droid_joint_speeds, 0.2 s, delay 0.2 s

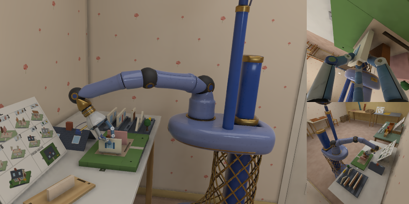R joints 139 -77 136 46 54 107 100, 476 285 72, -62 3 -79, -3 -100 -1, 5, tips 0 -17 146, 7 5 143, -4 5 145. Torso joints 562. Base. Camera 157 1310 522, 12 -96 -24, -99 -14 5

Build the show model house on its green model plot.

[0.00, -0.02, 0.00, -0.01, 0.01, -0.01, 0.00, 0.94, 0.000, 0.000, 0.000, 0.000, 0.000, 0.000, 0.000, 0.000, 0.000, 0.000, 0.000, 0.000, 0.00]
